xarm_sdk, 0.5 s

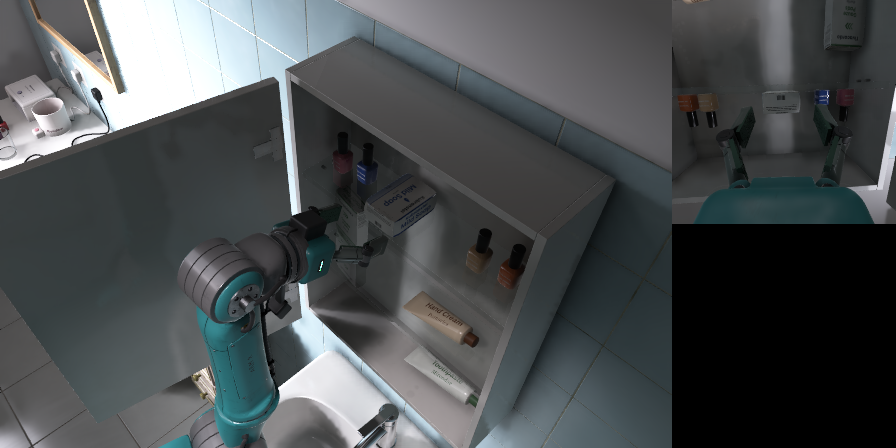R 988 -148 1605, 93 5 -37, -6 100 0, 76. Camera 607 -542 2203, 45 51 -73, 74 -67 -1
arm.set_servo_cartesian([987.9, -148.0, 1604.5, -179.5, 68.4, -176.2])
arm.set_gripper_position(669)

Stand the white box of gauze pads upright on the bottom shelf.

arm.set_servo_cartesian([967.2, -119.2, 1535.7, -177.9, 68.9, -155.2])
arm.set_gripper_position(409)
